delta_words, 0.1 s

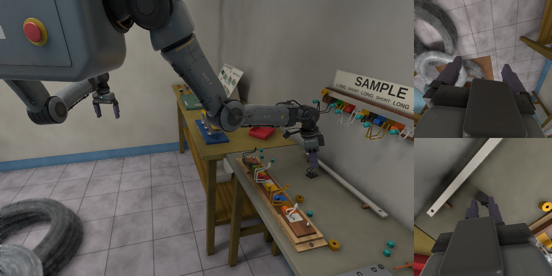R 439 497 746, 30 95 -11, -34 0 -94, 26. L -525 430 1087, 0 100 0, 99 0 -15, 94. Base. Camera 1387, 0 46 89, 100 0 0

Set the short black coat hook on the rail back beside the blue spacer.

R right 2 down 8 tipaway 0 close 26 L right 0 B500500500
